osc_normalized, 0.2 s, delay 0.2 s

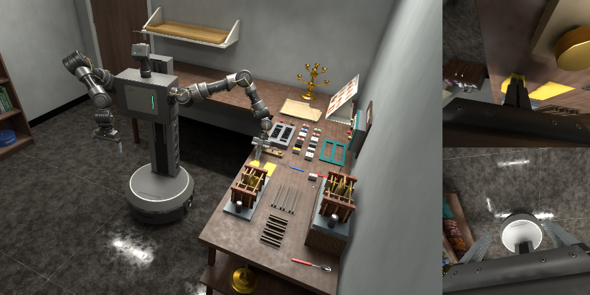R 456 -36 93, 0 0 -100, 0 -100 0, 110. L 150 763 17, 58 -6 -82, 12 99 1, 2. Base. Camera 1531 864 1063, -79 -19 -58, -27 96 6

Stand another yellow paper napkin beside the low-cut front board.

[0.000, 0.000, 0.000, 0.000, 0.000, 0.000, -1.00, 0.046, -0.006, 0.196, 0.019, 0.064, -0.055, 0.90, 0.000, 0.000, 0.000]
